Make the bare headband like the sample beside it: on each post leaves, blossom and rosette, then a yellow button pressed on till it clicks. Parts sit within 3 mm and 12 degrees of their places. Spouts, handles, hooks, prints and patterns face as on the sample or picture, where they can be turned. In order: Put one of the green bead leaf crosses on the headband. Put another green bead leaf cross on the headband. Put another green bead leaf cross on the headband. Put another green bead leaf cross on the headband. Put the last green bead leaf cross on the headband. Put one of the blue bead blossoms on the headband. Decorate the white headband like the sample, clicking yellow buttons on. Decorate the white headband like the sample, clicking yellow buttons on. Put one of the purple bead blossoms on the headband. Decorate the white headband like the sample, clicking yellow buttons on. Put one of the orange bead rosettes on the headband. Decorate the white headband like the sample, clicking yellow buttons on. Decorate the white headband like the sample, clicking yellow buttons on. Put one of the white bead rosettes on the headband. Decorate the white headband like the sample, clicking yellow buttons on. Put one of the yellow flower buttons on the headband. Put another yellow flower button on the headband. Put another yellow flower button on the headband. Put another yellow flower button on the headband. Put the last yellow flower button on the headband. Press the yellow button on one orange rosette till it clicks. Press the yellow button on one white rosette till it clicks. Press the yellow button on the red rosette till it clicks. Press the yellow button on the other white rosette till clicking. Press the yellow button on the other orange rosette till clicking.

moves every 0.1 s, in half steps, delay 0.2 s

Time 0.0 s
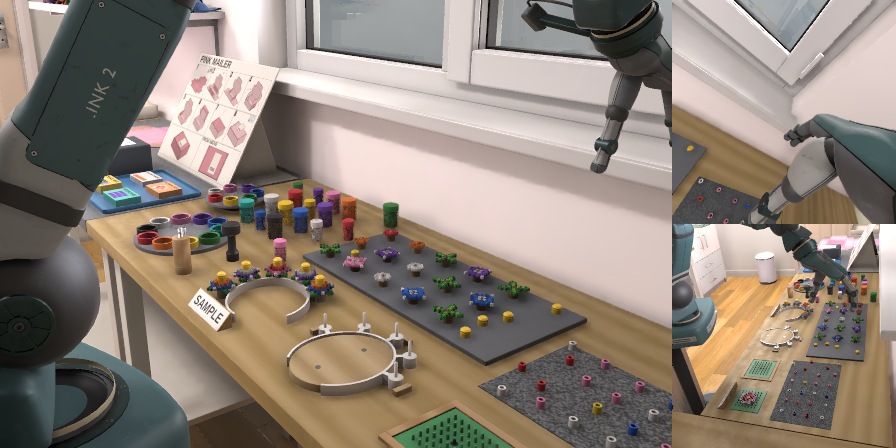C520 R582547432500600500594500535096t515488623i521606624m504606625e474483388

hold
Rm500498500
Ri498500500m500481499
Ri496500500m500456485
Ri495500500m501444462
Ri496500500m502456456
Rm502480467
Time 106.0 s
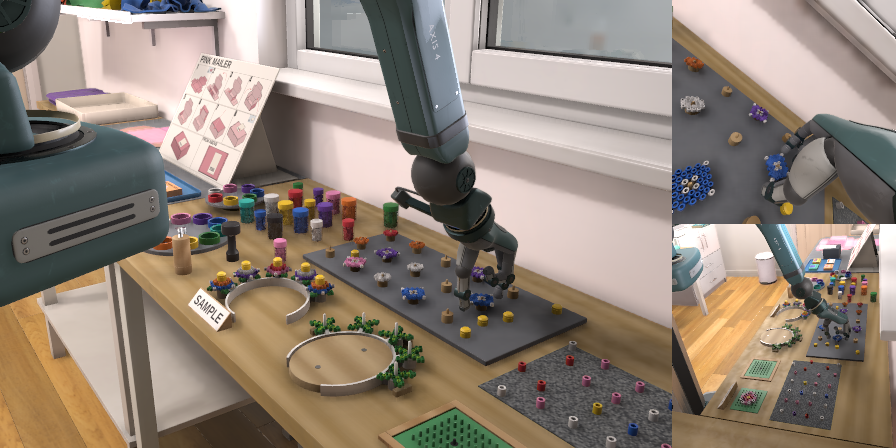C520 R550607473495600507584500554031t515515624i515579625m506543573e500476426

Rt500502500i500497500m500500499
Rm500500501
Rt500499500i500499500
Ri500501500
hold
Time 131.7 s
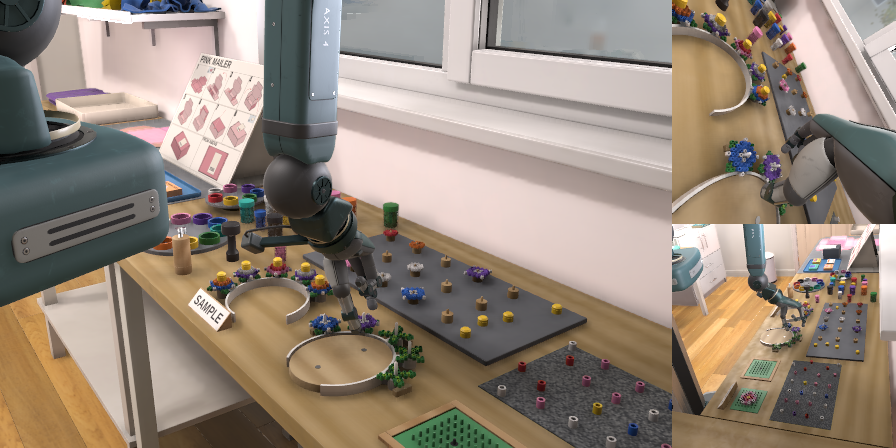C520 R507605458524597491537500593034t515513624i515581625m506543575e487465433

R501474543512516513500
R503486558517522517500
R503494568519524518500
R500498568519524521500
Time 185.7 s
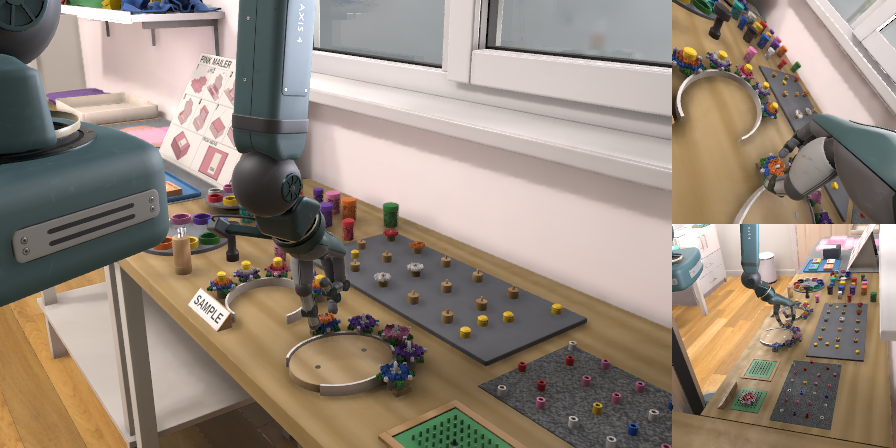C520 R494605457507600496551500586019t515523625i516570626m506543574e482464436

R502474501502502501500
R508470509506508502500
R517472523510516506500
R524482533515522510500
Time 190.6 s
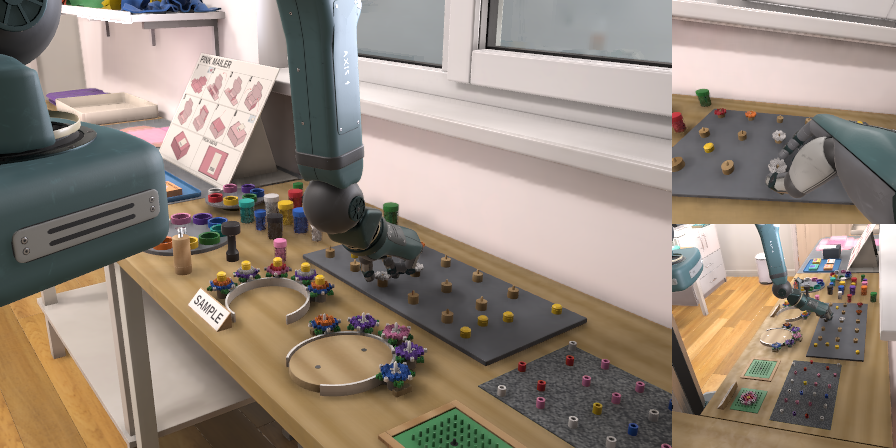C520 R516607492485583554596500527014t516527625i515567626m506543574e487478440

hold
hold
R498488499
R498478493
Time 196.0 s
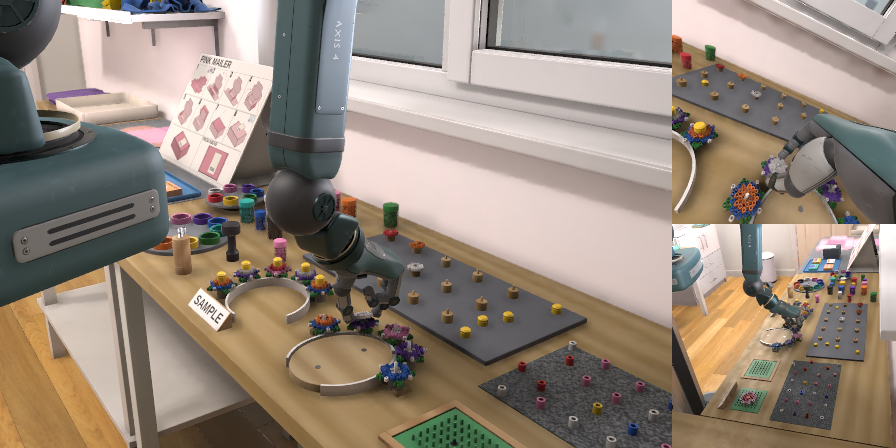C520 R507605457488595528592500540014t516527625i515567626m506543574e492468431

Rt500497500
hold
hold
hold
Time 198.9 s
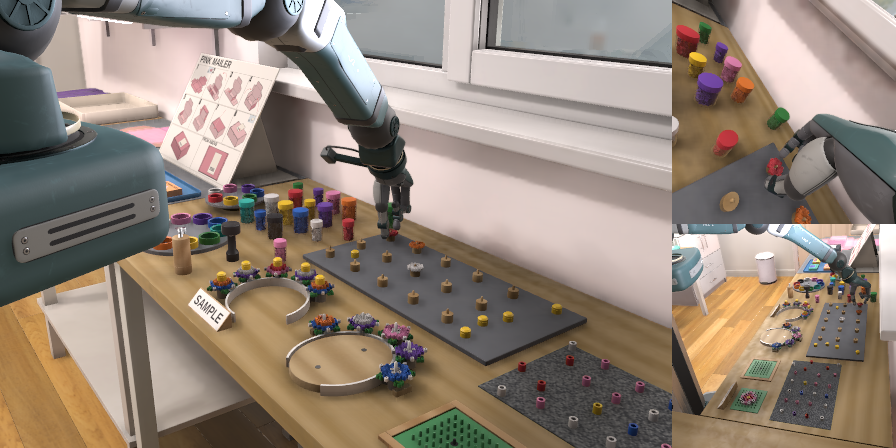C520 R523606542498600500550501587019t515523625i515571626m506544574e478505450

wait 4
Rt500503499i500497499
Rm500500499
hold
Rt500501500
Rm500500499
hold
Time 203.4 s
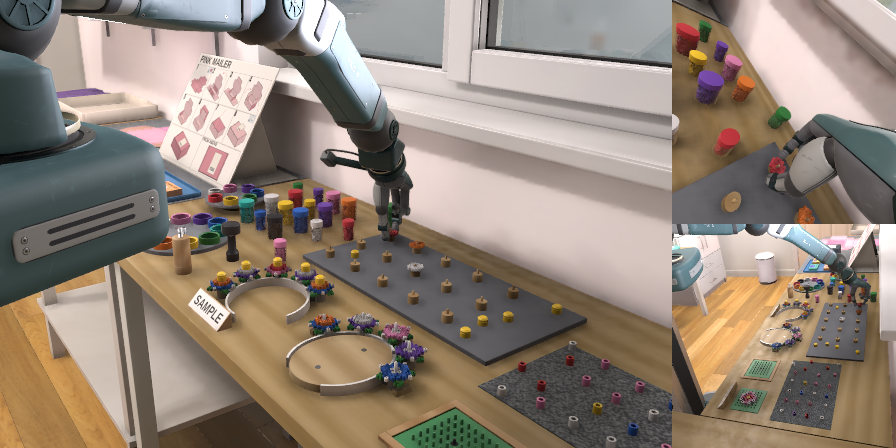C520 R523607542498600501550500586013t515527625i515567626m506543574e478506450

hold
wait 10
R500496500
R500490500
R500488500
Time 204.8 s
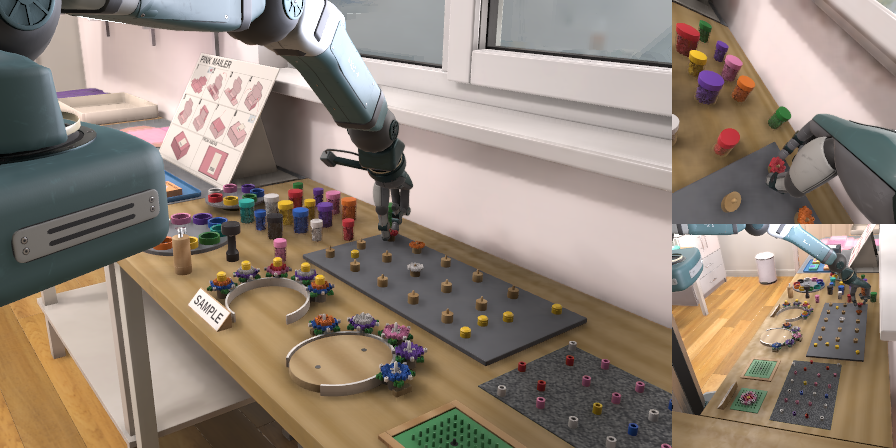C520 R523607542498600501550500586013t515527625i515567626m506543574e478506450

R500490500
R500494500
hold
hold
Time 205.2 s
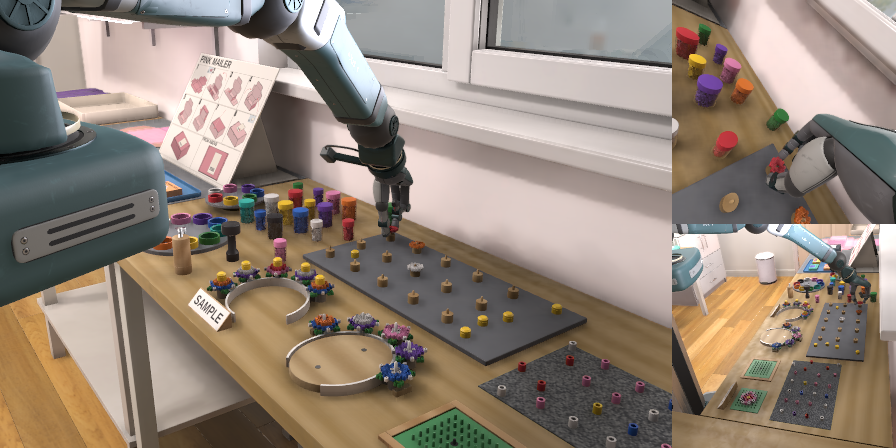C520 R523605542498600501550500586013t515527625i515567626m506543574e478504450

hold
R501486496
R500474487
R500466460500502500500
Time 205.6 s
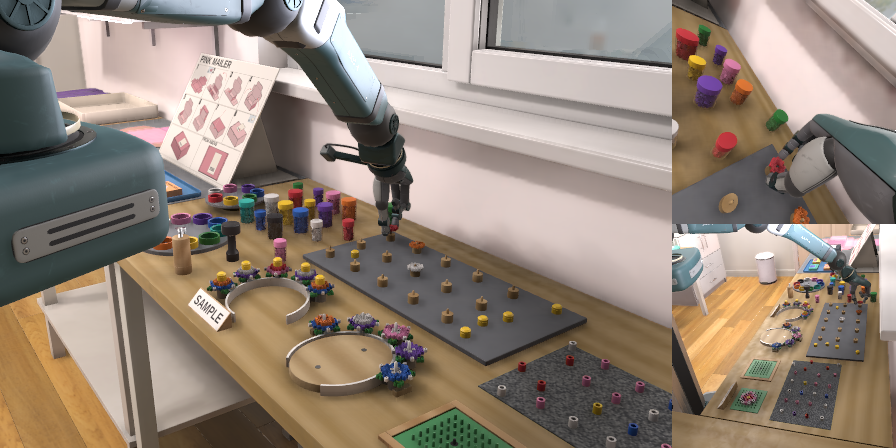C520 R523605542498600501550500586013t515527625i515567626m506543574e478504450

R497472429500504500500
R495480404500506500500
R494492393500508500500
R492498389499510502500
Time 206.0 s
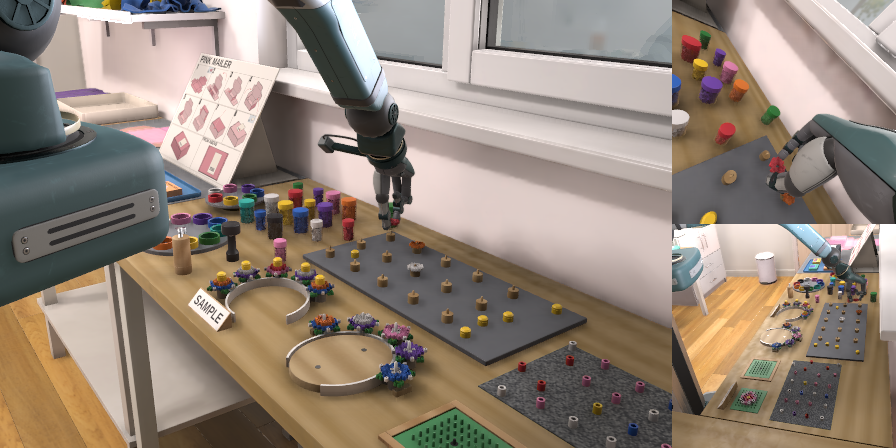C520 R523599532499600501552499585013t515527625i515567626m506543574e479490448

R493500387499510502500
R493500387499510502500
R496502387499510502500
R496502387499512502500
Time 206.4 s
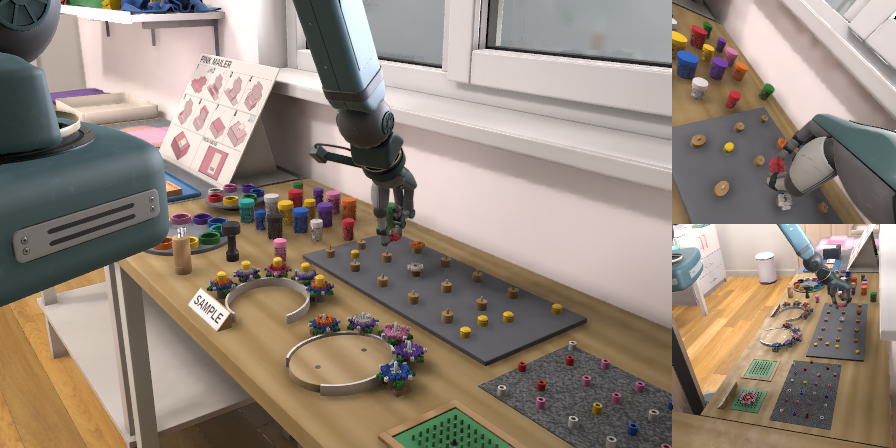C520 R521598509499600502558499582013t515527625i515567626m506543574e481474442

R496502387499512502500
R495500388497512500500
R495500388497512500500
R496500387500514500500
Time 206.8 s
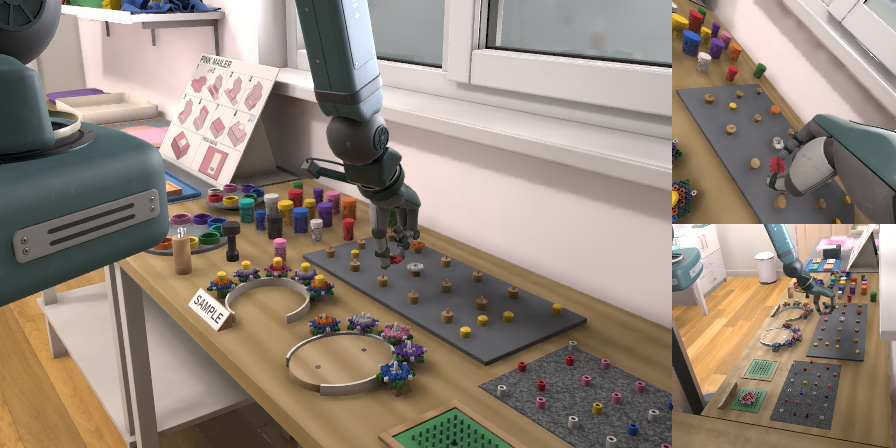C520 R519598483499600502565500576013t515527625i515567626m506543574e485463434

R495502388500516500500
R495508391499516502500
R498512404499516502500
R500520429500512500500
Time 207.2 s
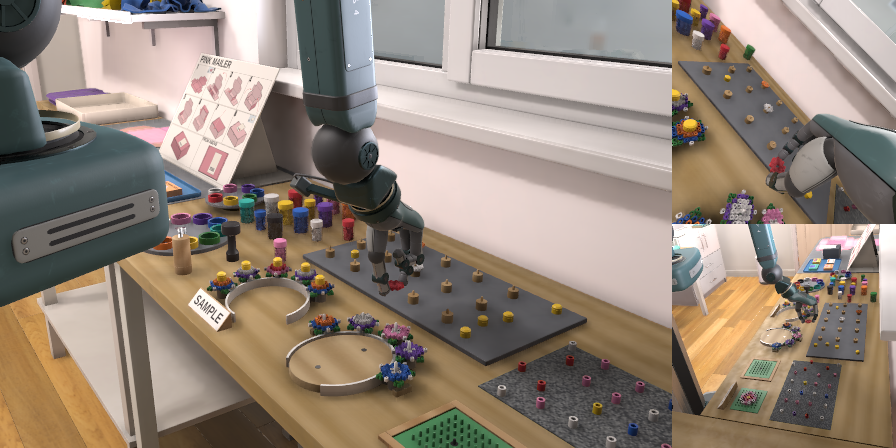C520 R518598464499600502572499569013t515527625i515567626m506543574e488460428

R499522457500508500500
R501516480
hold
hold
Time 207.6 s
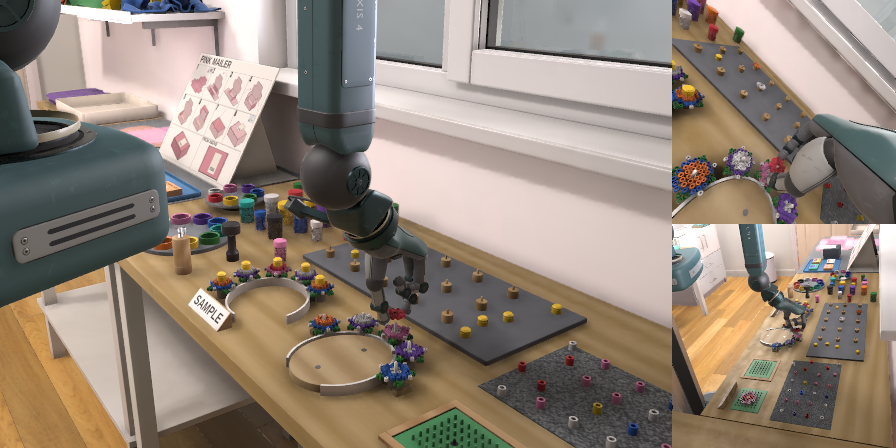C520 R517602451499600502577500563013t515527625i515567626m506543574e493461424

hold
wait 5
R500504500
R500506500
hold
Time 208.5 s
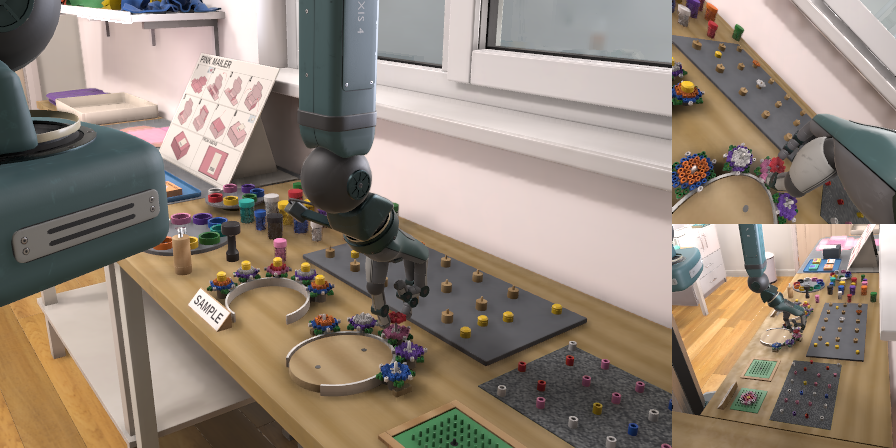C520 R518602451499600502577500563013t515527625i515567626m506543574e494462424

R502502501
hold
R500500500
hold
hold
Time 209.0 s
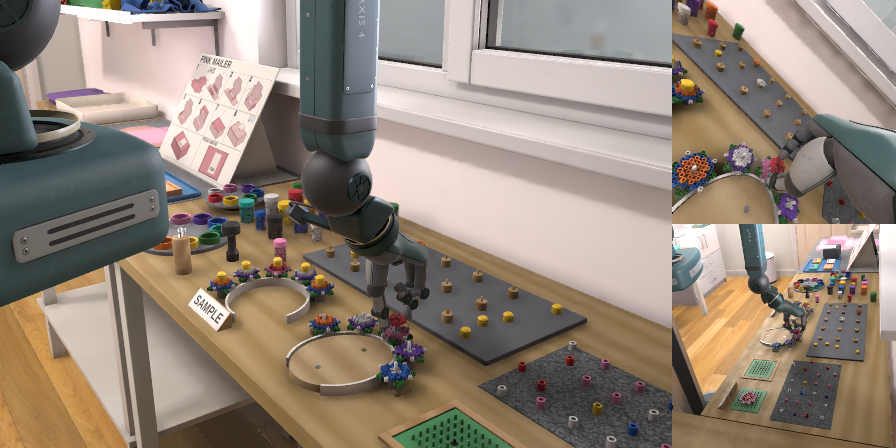C520 R518603451499600502577500563013t515527625i515567626m506543574e494463424

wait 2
R500502500
R500504500
R500504500
R500504500
hold
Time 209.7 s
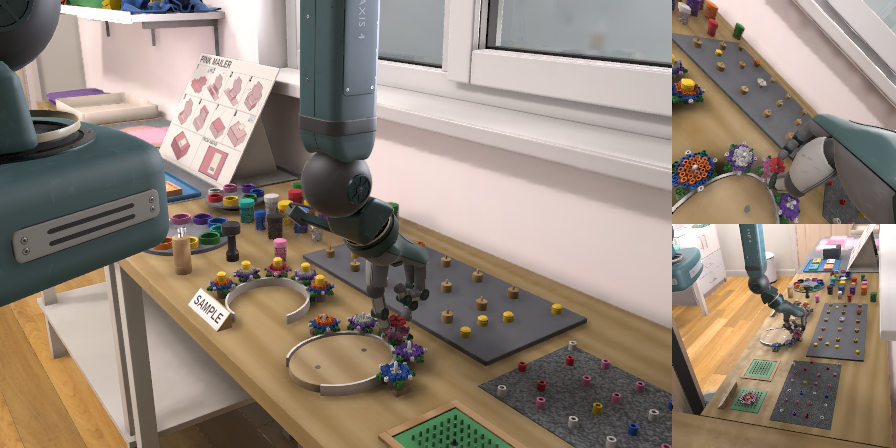C520 R518604451499600502577500563013t515527625i515567626m506543574e494463425

R500502500
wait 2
R500502500
R500504500502502501500
R501504498503508503500
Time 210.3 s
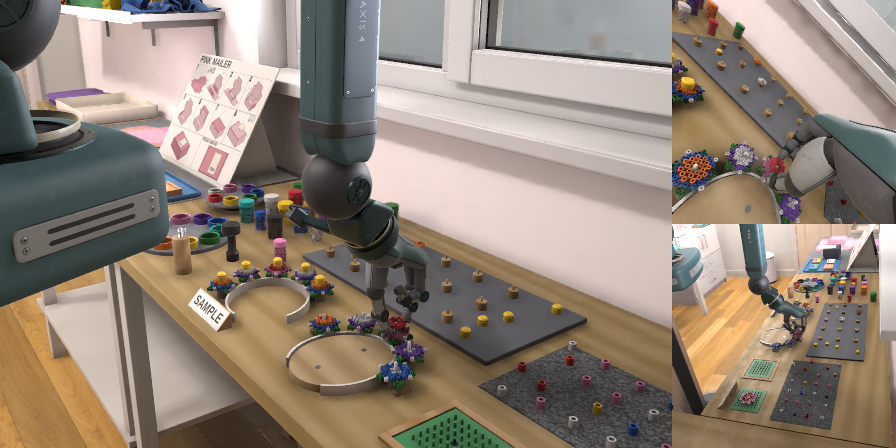C520 R518604451499600502577500563013t515527625i515567626m506543574e494464425

R501502498506512505500
R501500498506512505500
R501500498505510504500
R501500498503506503500
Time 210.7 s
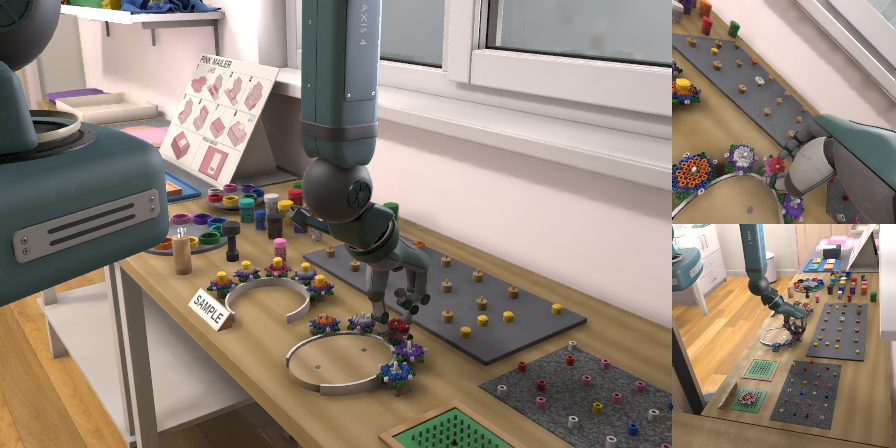C520 R518605451497600504580500560013t515527625i515567626m506543574e495465425

hold
hold
Rt500495500i500505500
hold
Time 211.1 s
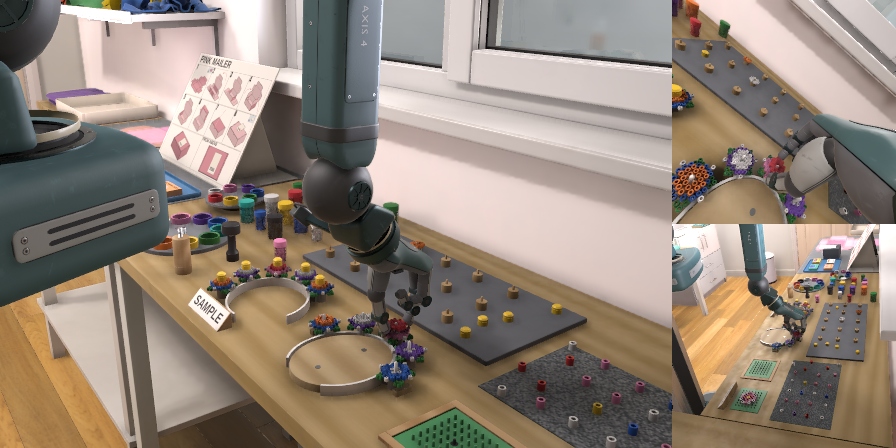C520 R518605451495600507583500556013t515527625i515567626m506543574e495465425

hold
hold
hold
hold
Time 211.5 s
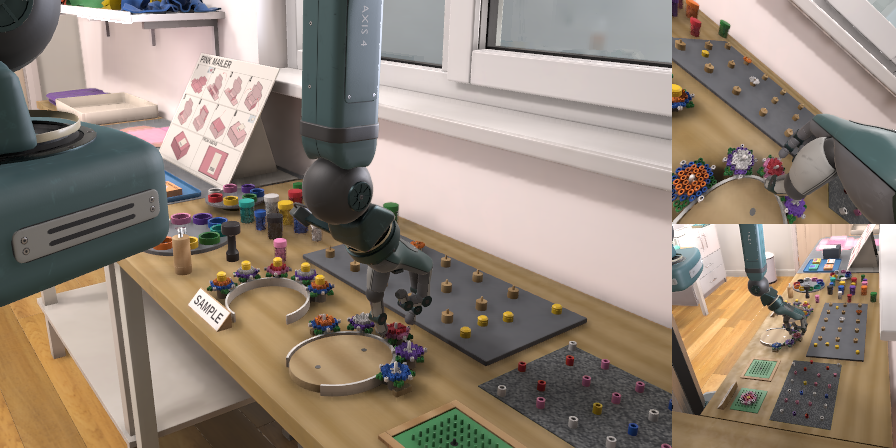C520 R518605451495600507583500556019t515523625i516571626m506543575e495465425

R500498500
R500486500
R500474506
R506468526500496500500
R511472552502494501500
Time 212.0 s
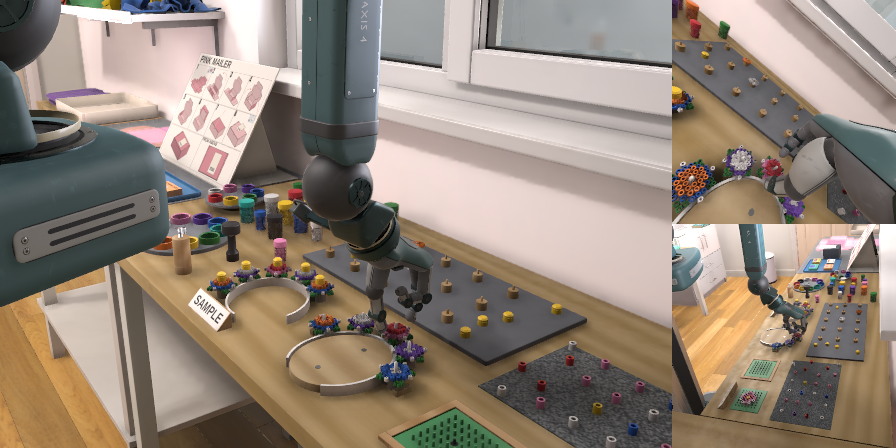C520 R518603451495600507583500556020t515522625i516571626m506543575e495464424

R518482578502492501500
R521492596502490501500
R524496604502490501500
R523498606503492503500
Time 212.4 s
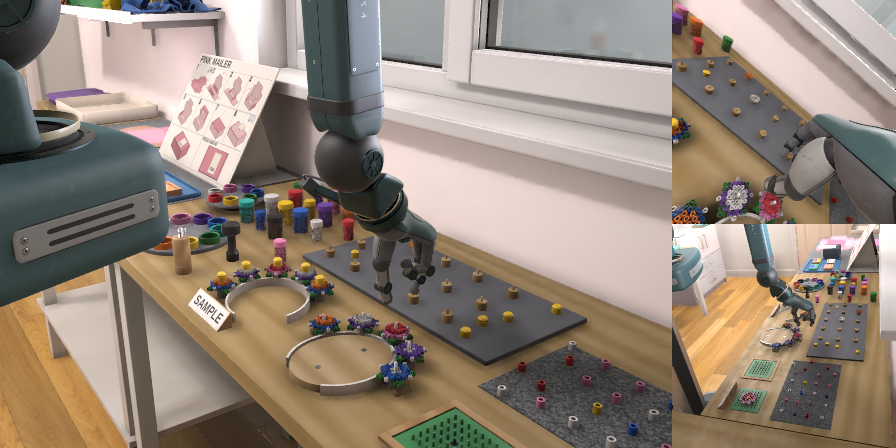C520 R521598462494600507580500560020t515522625i516571626m506543575e491460425

R523500606504492501500
R524502604504494501500
R524508602502494501500
R521514596502494501500
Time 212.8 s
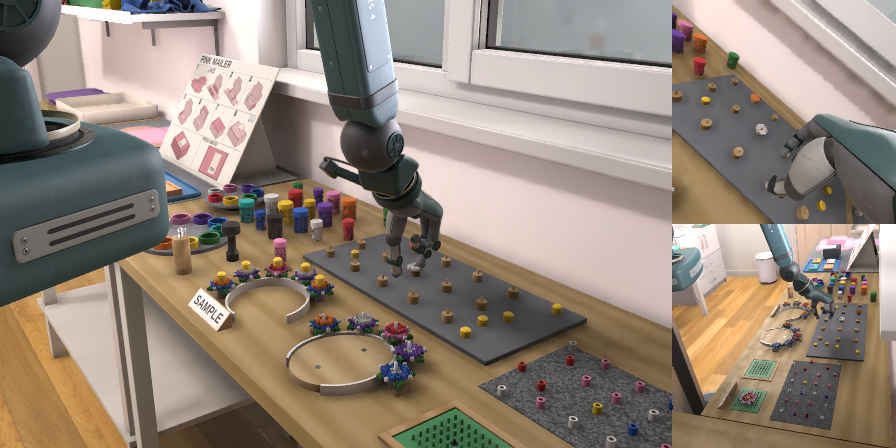C520 R526598484493599508576500565020t515522625i516571626m506543575e488464432

R516526571
R509536542503498500500
R503536518
R500526506
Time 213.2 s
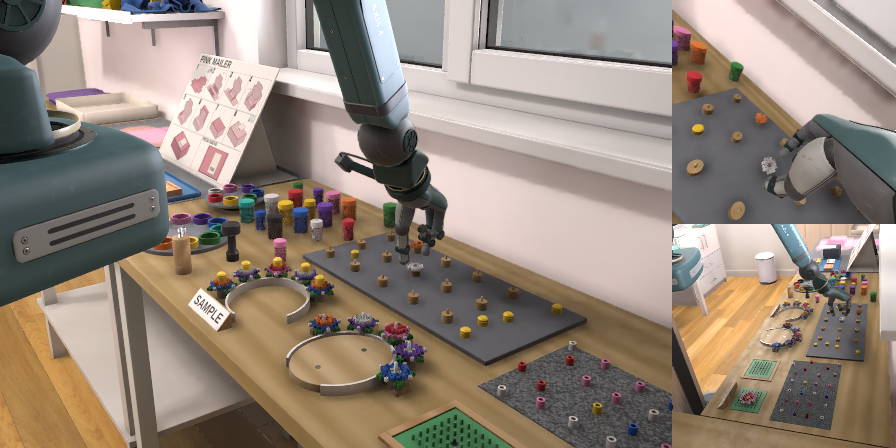C520 R530602501491599509574501567020t515522625i516571626m506543575e487474438

R500514500
hold
hold
hold
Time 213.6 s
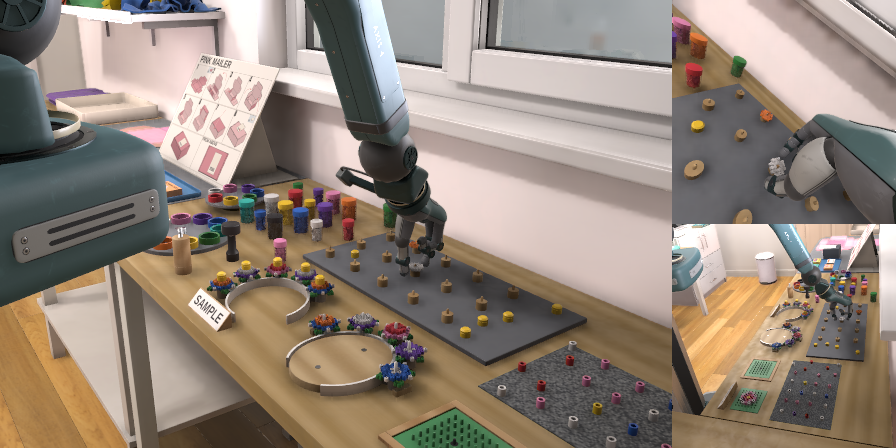C520 R530607503491599509574500567020t515522625i516571626m506543575e488480440

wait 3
Rt500504499i499498499m500500499
hold
Ri500498500
Rt500501500
Rm500500499
hold
Rt500501500
Ri499497500m500500501
Rt500500501i500498500
Rt500500501m501500500
Rt500501500i500498500m500500501
Rt500501500i500499500
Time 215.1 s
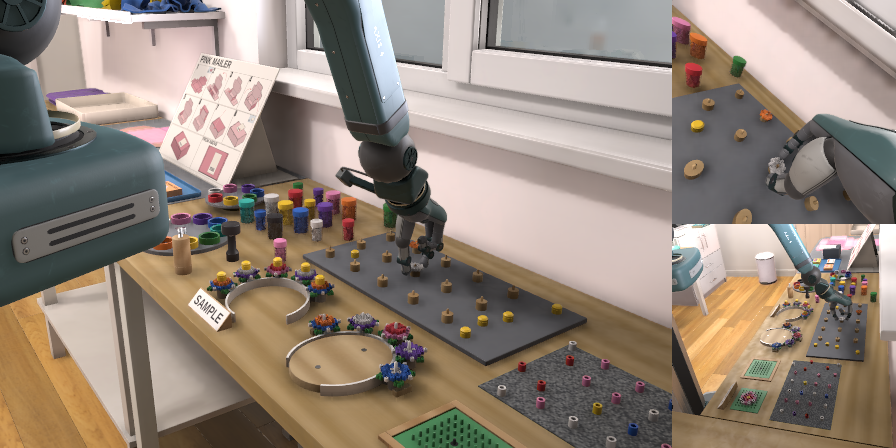C520 R530607502491599510574500567015t515526624i515568626m506543574e488480440

hold
hold
hold
hold
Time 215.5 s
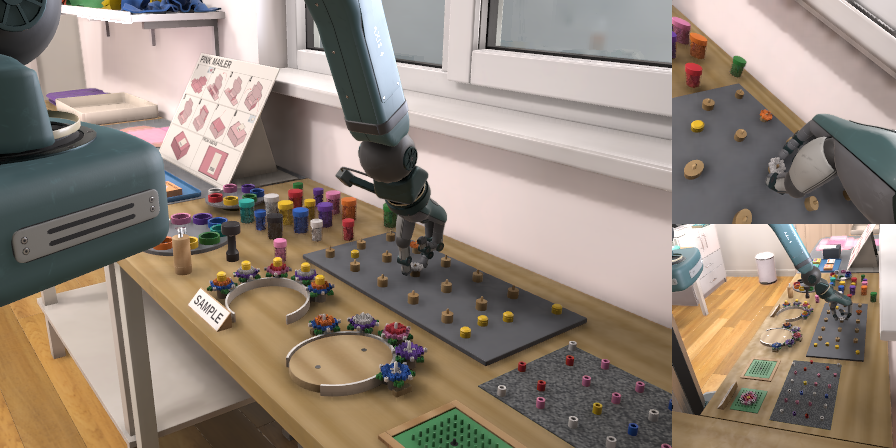C520 R530607502491599510574500567014t515527625i516567626m506543574e488480440

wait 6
Rt500501500i500499500
hold
hold
hold
hold
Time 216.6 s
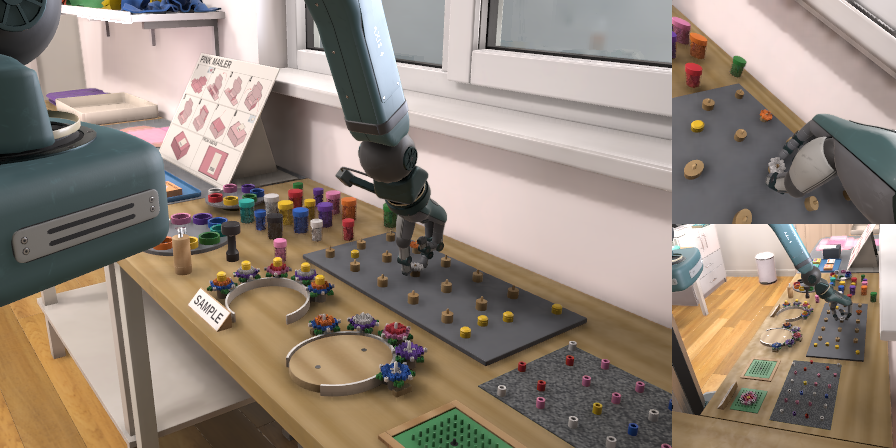C520 R530607502491599510574500567013t515527625i516567626m506543574e488480440

Ri499499499
Ri499498499
Rt500501499
hold
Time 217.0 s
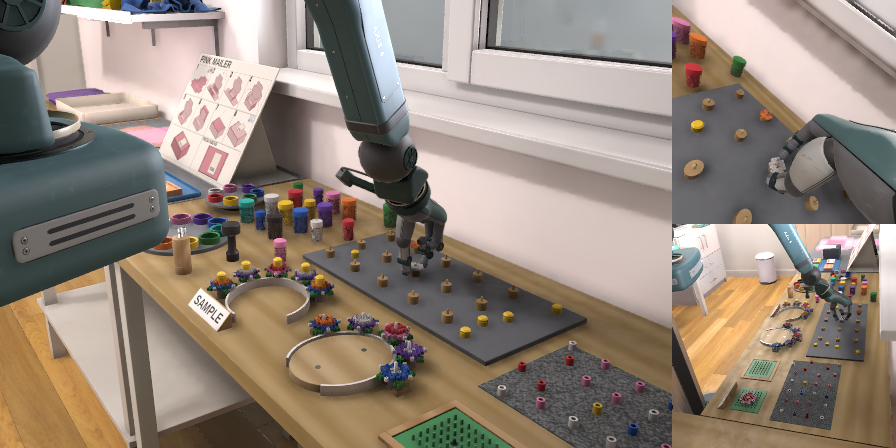C520 R530607502491599510574500567013t515527625i515567625m506543574e488480440

Ri500499500
hold
Rm500500499
hold
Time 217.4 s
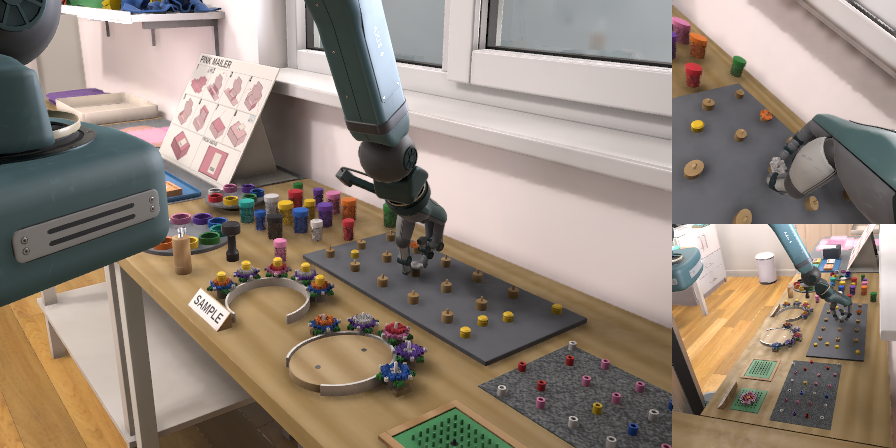C520 R530607502491599510574500567012t515527624i515566625m506543574e488480440

hold
Rm500500499
hold
hold
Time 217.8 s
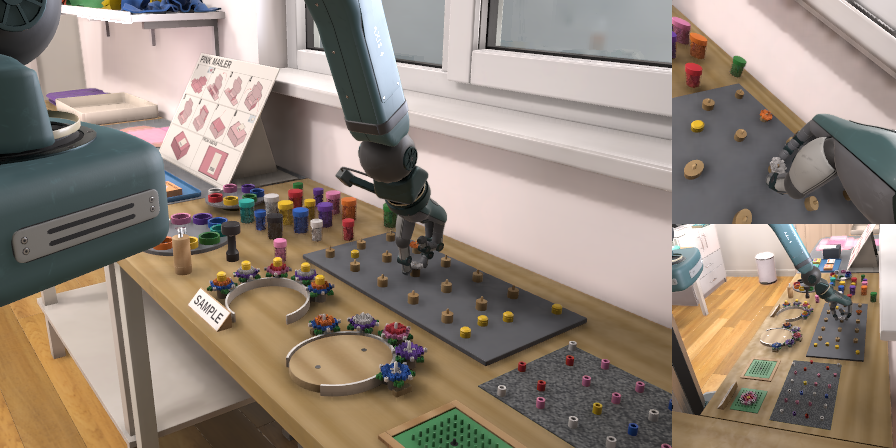C520 R530607502491599510574500567012t515527624i515566625m506543573e488480440

hold
Ri501500500
Ri500499500
Ri499500500
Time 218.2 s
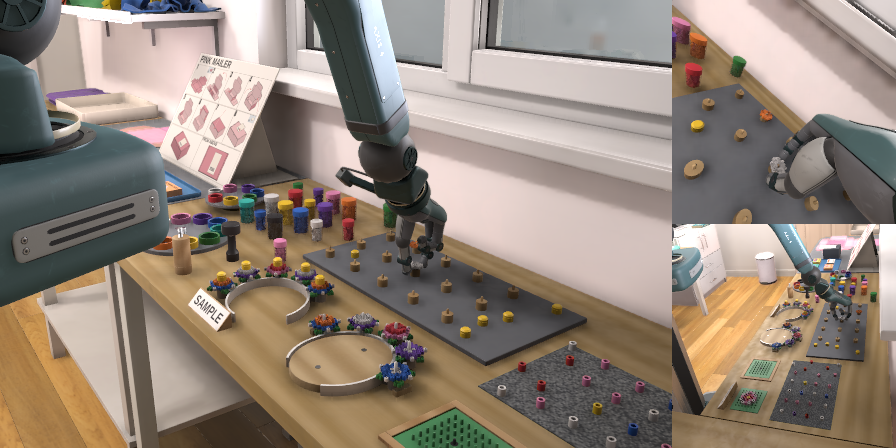C520 R530607502491599510574500567012t515527624i515566625m506543573e488480440

Ri499500500
hold
hold
Ri500499500
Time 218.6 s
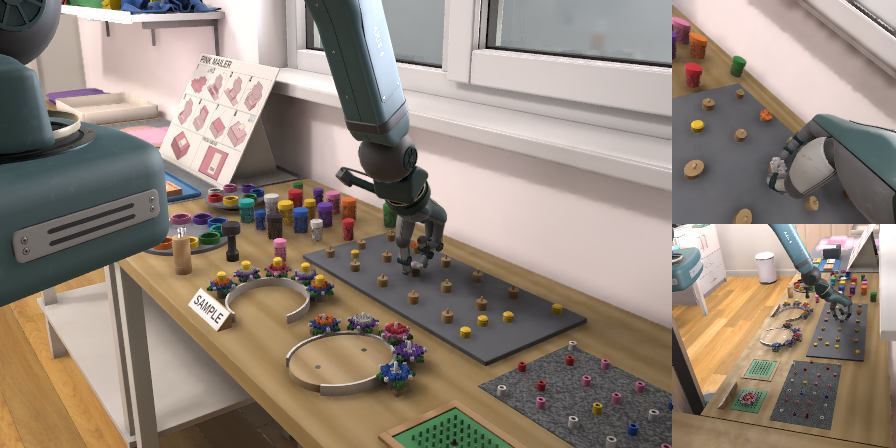C520 R530607502491599510574500567012t515528624i515566625m506543573e488480440

hold
hold
hold
hold
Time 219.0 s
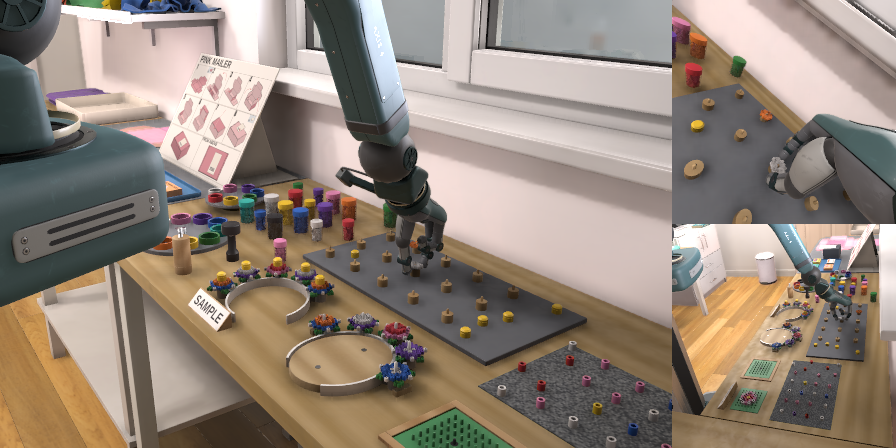C520 R530607502491599510574500567012t515528624i515566625m506543573e488480440

hold
Ri500499499
hold
hold
hold
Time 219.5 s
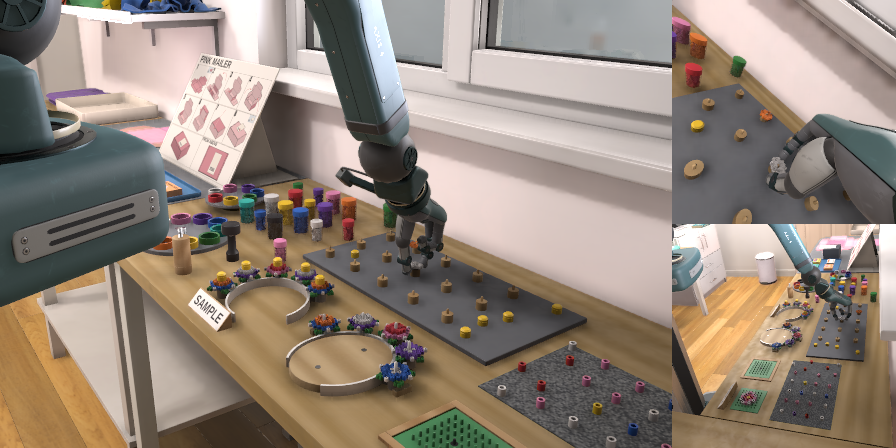C520 R530607502491599510574500567012t515528624i515566625m506543573e488480440

hold
Ri500501500m500500501
hold
hold
Rm500500499
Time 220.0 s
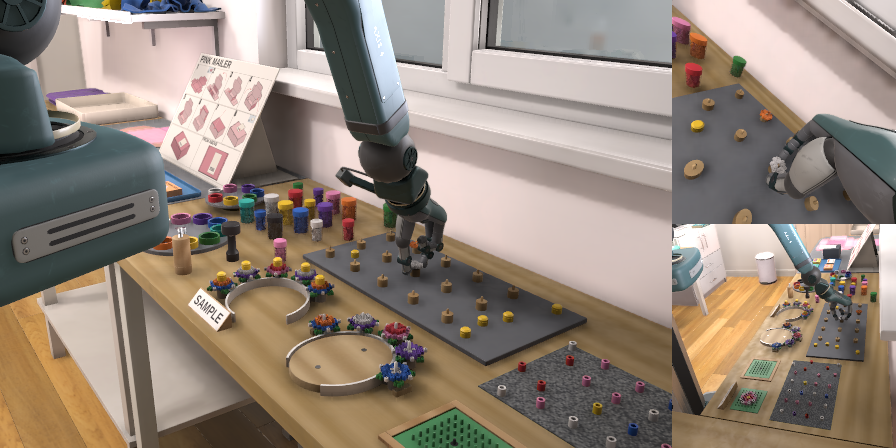C520 R530607502491599510574500567012t515528624i515566625m506543573e488480440

hold
hold
hold
hold
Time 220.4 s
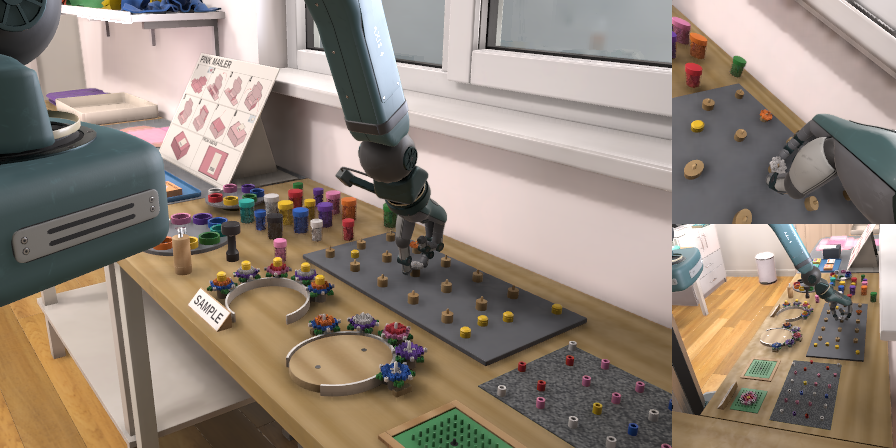C520 R530607502491599510574500567013t515528624i515567625m506543573e488480440

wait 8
Rt500499500
Rt500498500i500501500m500500501
Rt500497501i500503501
Rt500497501m500500502
